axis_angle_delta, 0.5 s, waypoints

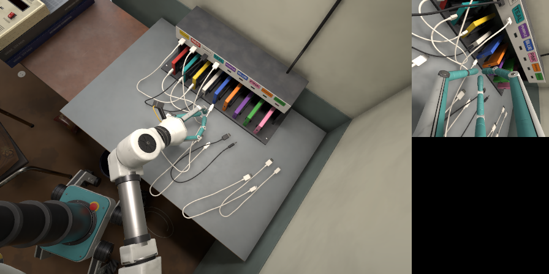R 500 -404 81, 72 -33 -61, -8 -91 40, 11, tips 0 -13 199, 10 6 199, -10 6 200. Base. Camera 180 -464 841, 32 3 -95, 33 -94 8

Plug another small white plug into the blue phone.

position: -8.5 2.8 -3.7; rotation: 0.42 0.90 -0.11 14.4; gripper: 1.6; thumb: 0.0 -0.1 0.0; index: 0.3 0.2 0.0; middle: -0.3 0.1 0.0
base: 0.0 0.0 0.0
